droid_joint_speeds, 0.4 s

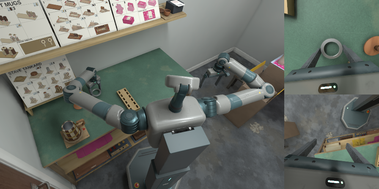R joints 47 89 -20 136 -71 108 -131, 337 -448 296, 0 0 -100, 0 100 0, 128. L joints 85 51 -104 77 90 -71 67, 668 443 29, 1 1 -100, -65 76 0, 94. Torso joints 754. Base. Camera -361 321 1226, 60 -19 -78, -24 -97 6

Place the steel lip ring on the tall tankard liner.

[0.00, -0.01, 0.00, -0.01, 0.00, 0.01, 0.00, 0.00, 0.22, 0.64, 0.08, 0.73, -0.06, -0.27, 0.38, 0.34, -0.001, 0.000, 0.000, 0.000]
